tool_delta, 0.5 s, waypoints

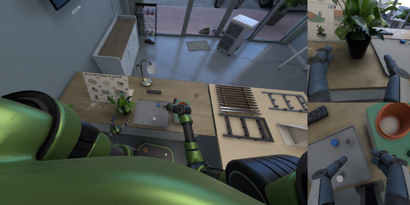R 141 818 370, 6 94 34, 93 8 -36, 56, tips 0 -37 146, 12 37 147, -12 37 147. L -291 875 301, 19 26 95, 98 0 -19, 125, tips 0 71 146, 12 -70 147, -12 -70 146. Base. Head 11 62. Camera 956, 0 88 47, 100 0 0

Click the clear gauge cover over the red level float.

R402413504525522435500t500499500i500499500m500499500 L500500500500500500499t500500501i500499500m500500500 B500500500
